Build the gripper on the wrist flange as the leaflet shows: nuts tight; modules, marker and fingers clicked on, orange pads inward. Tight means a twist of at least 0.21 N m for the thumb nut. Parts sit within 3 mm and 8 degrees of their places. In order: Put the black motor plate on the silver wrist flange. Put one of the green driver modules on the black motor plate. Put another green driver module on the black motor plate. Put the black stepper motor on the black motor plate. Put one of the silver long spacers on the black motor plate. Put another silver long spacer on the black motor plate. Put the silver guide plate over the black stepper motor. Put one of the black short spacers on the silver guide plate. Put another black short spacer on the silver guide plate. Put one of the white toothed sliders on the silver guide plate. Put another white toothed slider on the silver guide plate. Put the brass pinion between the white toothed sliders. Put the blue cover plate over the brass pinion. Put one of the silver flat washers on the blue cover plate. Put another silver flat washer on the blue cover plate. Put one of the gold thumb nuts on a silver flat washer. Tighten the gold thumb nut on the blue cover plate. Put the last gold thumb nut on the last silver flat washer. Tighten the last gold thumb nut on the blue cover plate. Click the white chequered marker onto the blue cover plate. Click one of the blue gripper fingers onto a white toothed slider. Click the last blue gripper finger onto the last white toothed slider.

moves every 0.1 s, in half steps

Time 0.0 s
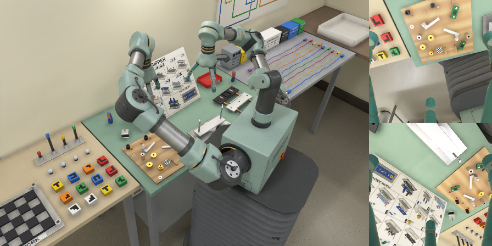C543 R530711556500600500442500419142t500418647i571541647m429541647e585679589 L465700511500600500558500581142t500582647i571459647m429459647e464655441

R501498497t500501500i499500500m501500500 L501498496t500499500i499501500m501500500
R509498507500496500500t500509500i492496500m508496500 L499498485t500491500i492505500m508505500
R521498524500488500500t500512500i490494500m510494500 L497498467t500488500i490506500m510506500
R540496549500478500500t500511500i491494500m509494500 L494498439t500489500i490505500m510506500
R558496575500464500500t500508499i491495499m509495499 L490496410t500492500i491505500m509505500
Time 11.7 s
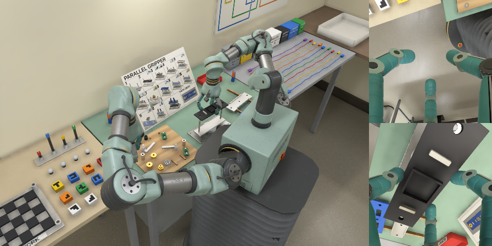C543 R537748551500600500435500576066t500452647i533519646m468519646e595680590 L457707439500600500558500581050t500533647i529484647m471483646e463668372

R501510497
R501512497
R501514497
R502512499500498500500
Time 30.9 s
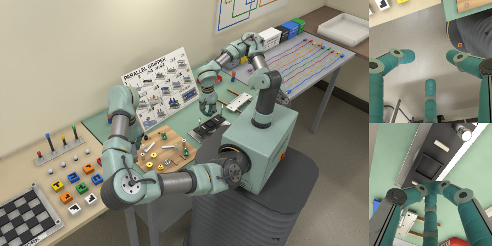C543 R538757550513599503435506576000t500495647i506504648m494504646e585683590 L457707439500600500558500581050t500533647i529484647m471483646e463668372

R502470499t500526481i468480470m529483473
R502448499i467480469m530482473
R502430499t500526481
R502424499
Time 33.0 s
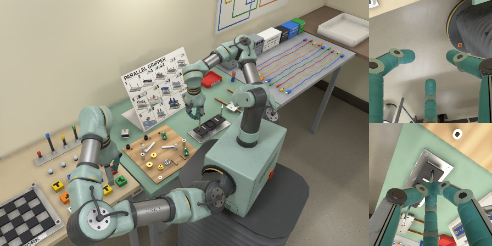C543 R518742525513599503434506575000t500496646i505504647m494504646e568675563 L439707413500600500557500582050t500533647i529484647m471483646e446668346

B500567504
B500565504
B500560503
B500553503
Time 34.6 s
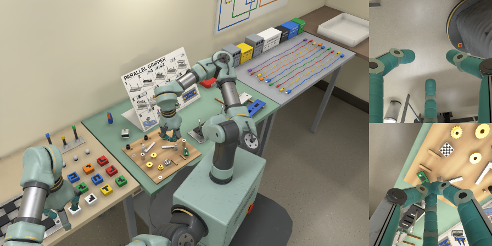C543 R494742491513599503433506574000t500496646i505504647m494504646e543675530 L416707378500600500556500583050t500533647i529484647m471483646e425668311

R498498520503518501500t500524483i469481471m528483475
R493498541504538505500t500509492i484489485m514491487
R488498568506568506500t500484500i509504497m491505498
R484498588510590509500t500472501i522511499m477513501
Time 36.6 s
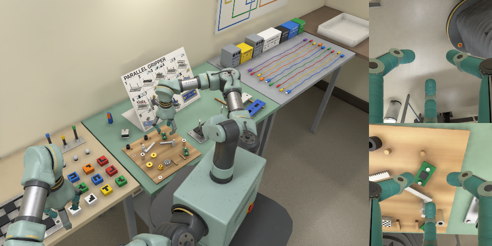C543 R485766532500600500597500524052t500466647i530517647m471517647e555698536 L416707378500600500556500583050t500533647i529484647m471483646e425668311

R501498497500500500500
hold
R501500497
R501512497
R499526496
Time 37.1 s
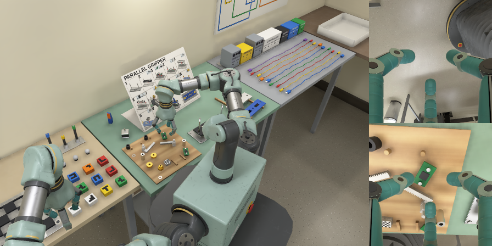C543 R485767532500600500597500523052t500466647i530517647m471517647e555698536 L416707378500600500556500583050t500533647i529484647m471483646e425668311

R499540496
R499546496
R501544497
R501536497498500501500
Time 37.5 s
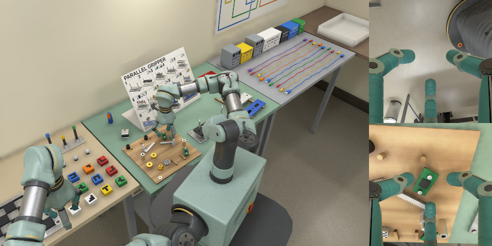C543 R484774531500600500597500524052t500466647i530517647m471517647e554702537 L416707378500600500556500583050t500533647i529484647m471483646e425668311

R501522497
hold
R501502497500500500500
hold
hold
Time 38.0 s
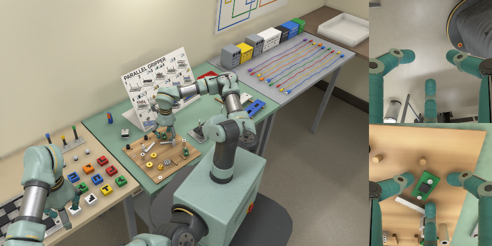C543 R484776531500600499597500523052t500466647i530517647m471517647e553703537 L416707378500600500556500583050t500533647i529484647m471483646e425668311

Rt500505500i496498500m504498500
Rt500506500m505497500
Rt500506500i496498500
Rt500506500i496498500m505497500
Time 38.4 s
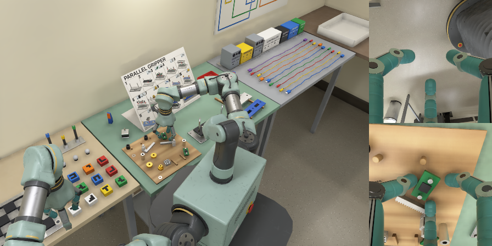C543 R484776531500600500597500524043t500471647i526515646m474515647e553703537 L416707378500600500556500583050t500533647i529484647m471483646e425668311

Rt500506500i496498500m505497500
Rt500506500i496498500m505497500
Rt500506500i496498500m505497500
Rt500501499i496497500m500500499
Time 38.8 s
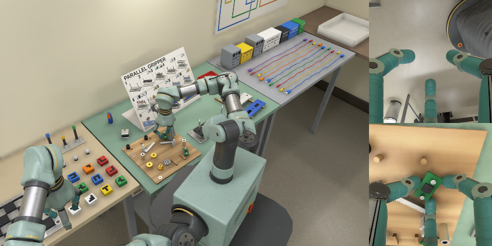C543 R484776531500600500597500524034t500476648i523514647m478513647e553703537 L416707378500600500556500583050t500533647i529484647m471483646e425668311

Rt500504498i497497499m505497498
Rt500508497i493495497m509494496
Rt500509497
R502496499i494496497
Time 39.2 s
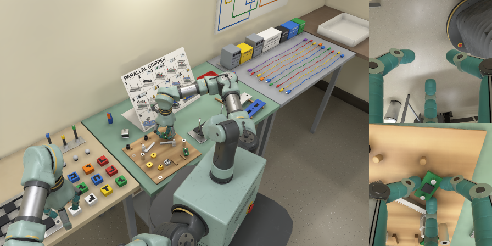C543 R484776531500600500597500524029t500477647i518512645m481513646e553703537 L416707378500600500556500583050t500533647i529484647m471483646e425668311

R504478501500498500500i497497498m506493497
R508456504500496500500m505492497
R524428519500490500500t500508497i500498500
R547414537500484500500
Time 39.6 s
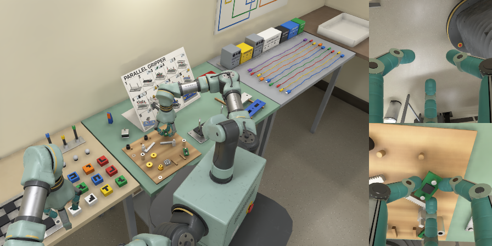C543 R486770532500600500597500526028t500477647i517511645m481512646e555701537 L416707378500600500556500583050t500533647i529484647m471483646e425668311

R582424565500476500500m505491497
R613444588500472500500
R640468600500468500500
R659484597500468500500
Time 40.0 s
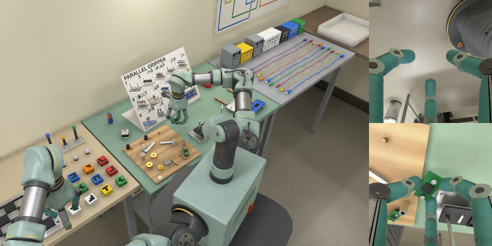C543 R501762545500600500592500539028t500477647i517512645m481512646e569697536 L416707378500600500556500583050t500533647i529484647m471483646e425668311

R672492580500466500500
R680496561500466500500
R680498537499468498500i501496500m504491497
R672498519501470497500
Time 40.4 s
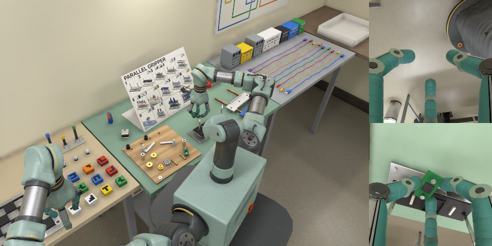C543 R528761555500600499584501554029t500477647i518512646m481512646e591701530 L416707378500600500556500583050t500533647i529484647m471483646e425668311

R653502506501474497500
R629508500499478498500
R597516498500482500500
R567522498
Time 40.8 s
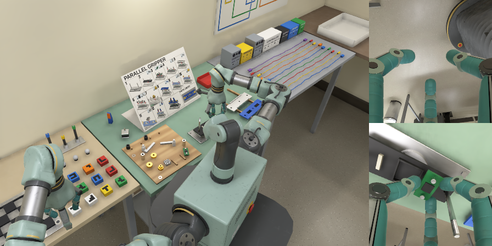C543 R547763556500600499577501563029t500476647i518512646m481511646e607707522 L416707378500600500556500583050t500533647i529484647m471483646e425668311

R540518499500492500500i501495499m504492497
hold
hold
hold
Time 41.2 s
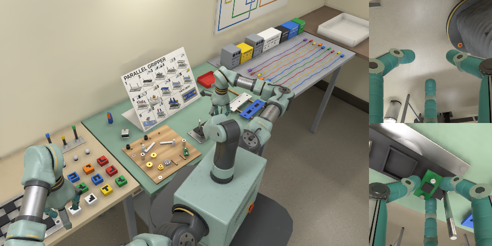C543 R550765556500600499576501565029t500476647i518512645m482511646e610709520 L416707378500600500556500583050t500533647i529484647m471483646e424668311

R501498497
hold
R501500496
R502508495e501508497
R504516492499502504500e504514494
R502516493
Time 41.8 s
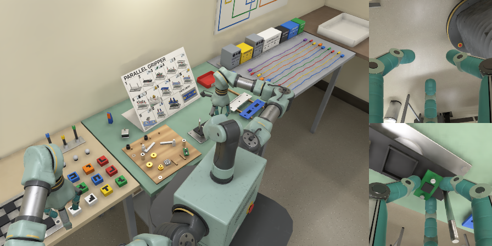C543 R550766556500600499576501565029t500476647i518512645m482511646e610710519 L416707378500600500556500583050t500533647i529484647m471483646e425669311

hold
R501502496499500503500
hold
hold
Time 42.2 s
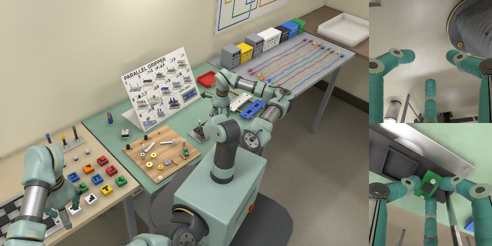C543 R550768556498600499576502565029t500476647i518512645m482511646e611711519 L416707378500600500556500583050t500533647i529484647m471483646e424668311

hold
Rt500508497i496497498m506496497
Rt500505498i499498499m503498498
Rt500498499i504501501m496501500
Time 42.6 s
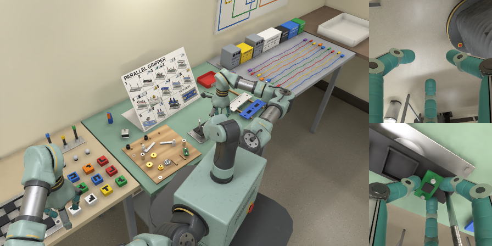C543 R550768555498600498576503565029t500476647i518512645m483513645e611711519 L416707378500600500556500583050t500533647i529484647m471483646e425668311

Rt500493499i509503501m491503501
Rt500493500i509503502m490503502
Rt500494500i507503501m492503501
Ri503502501m497501501
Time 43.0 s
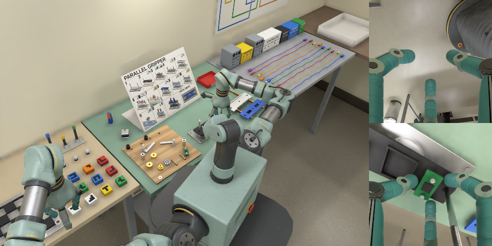C543 R551768555498600498576503565044t500471646i527515647m473516647e611711519 L416707378500600500556500583050t500533647i529484647m471483646e425668311

Rt500496501m499500500
R499494498t500496501
R499480498503500497500
R497466497504500494500t500495502
R492460496t500497501
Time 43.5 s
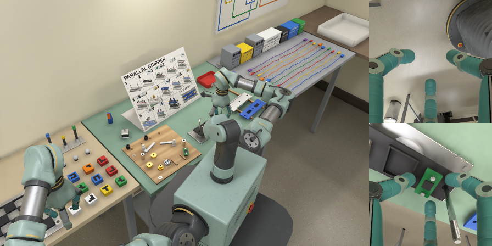C543 R550766555499600499576502565048t500468647i527516647m473515647e611710519 L416707378500600500556500583050t500533647i529484647m471483646e425668311

R489464493t500501500
R489476493
hold
hold
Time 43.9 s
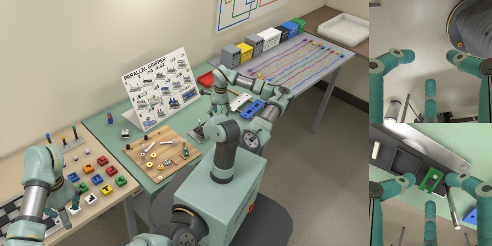C543 R549762555500600500576500565047t500468647i527516647m473515647e610709520 L416707378500600500556500583050t500533647i529484647m471483646e425668311

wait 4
R499496498
hold
hold
Rt500506500i495497500m505497500
hold
Rt500506500i495497500m505497500
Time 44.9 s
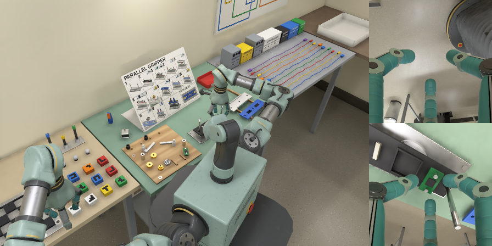C543 R549762555500600500576500565038t500473647i524514647m476513647e609709520 L416707378500600500556500583050t500533647i529484647m471483646e425668311

Rt500506500i495497500m505497500
Rt500506500i495497500m505497500
Rt500506500i495497500m505497500
Rt500506500i495497500m505497500
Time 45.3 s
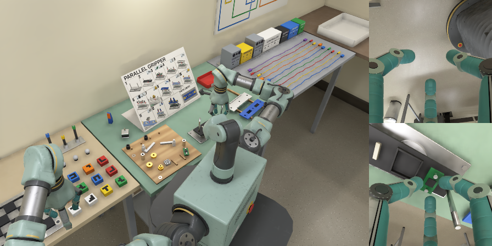C543 R549762555500600500576500565025t500480647i518511647m482510647e609709520 L416707378500600500556500583050t500533647i529484647m471483646e425668311

Rt500506500i495497500m505497500
Rt500506500i495497500m505497500
Rt500506500i495497500m505497500
Rt500506500i495497500m506497500
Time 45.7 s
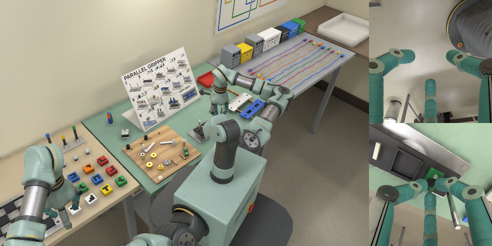C543 R549762555500600500576500565012t500488647i513507647m487507647e609709520 L416707378500600500556500583050t500533647i529484647m471483646e425668311

Rt500506499i494497499m506497499
Rt500506499i494497499m506497499
Rt500505500i495497500m505497500
R501502497t500504500i496497500m504497500
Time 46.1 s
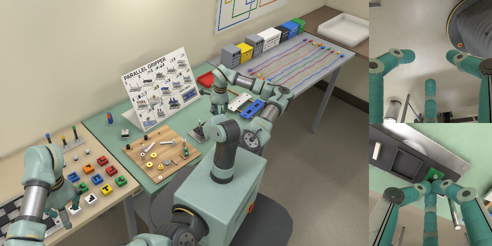C543 R549762555500600500576500565001t500493647i508505647m492505648e609709520 L416707378500600500556500583050t500533647i529484647m471483646e425668311

R501512497t500501499i498498499m502499499
R501522496t500509495i489493493m512493493
R501526496t500518490i478487484m522487484
R501524497t500526483i469482473m531482473
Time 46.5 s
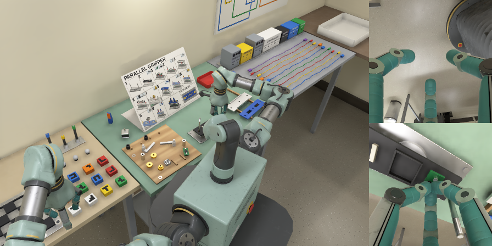C543 R548765555500600500576499565000t500495646i506504646m494504647e609709520 L416707378500600500556500583050t500533647i529484647m471483646e425668311

R501522497t500527482i469481472m532481471
hold
hold
R503512497t500525482i469481472
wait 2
R502494493498502501500t500521485i473483476m526483476
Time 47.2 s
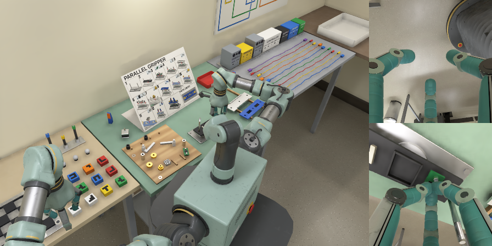C543 R548766555500600501576499565000t500496646i505504646m495504646e609709520 L416707378500600500556500583050t500533647i529484647m471483646e424668312

R500476483498506501500t500502495i491494491m508494491
R491460456498512501500t500484500i514507499m485507499
R483450426500520500500t500473501i522512500m477512500
R471454387500526500500t500477502m479512502
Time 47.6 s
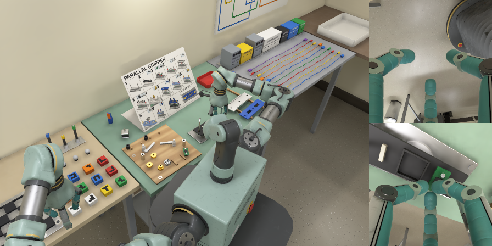C543 R547762551500600500579500561017t500483646i514508645m486508645e610709519 L416707379500600500556500583050t500533647i529484647m471483646e424668311

R462468361502532499500t500485501
R448482344500536500500i506504501
R432492341500538500500
R410496351498538501500
